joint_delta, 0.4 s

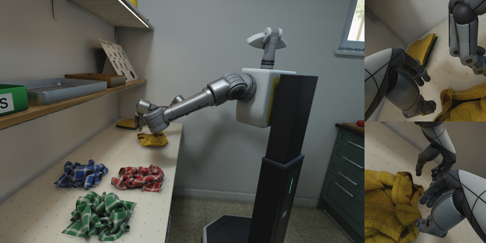R joints 83 10 -99 78 39 -40 75, 655 235 887, 8 7 -99, 74 66 11, 31, tips 15 30 133, 24 75 135, 6 78 135, -12 78 131. L joints 35 53 -41 93 44 -45 21, 743 340 879, 18 0 -98, -92 36 -17, 39, tips 14 -23 134, 25 -78 135, 6 -78 135, -12 -79 131. Torso joints 751. Base. Camera -473 1036 1313, 72 -64 -26, -65 -75 7

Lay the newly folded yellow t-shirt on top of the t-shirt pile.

R541548480554555568426510t499492501i500504501m500501500r500501500 L485528524535447483535501t500500500i500500500m500500500r500500500 T501 B500500500
